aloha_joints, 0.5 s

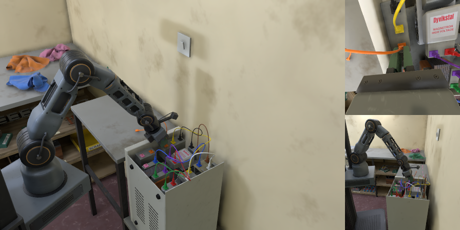R joints 28 28 115 18 12 -24, 499 -218 77, 41 -14 -90, -35 -94 -1, 9. Torso joints 533. Camera -425 -899 968, 69 47 -55, 57 -82 1
[0.484, 0.496, 2.009, 0.307, 0.206, -0.415, 0.10, 0.533]

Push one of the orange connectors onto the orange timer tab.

[0.472, 0.530, 1.919, 0.095, 0.398, -0.200, 0.08, 0.533]
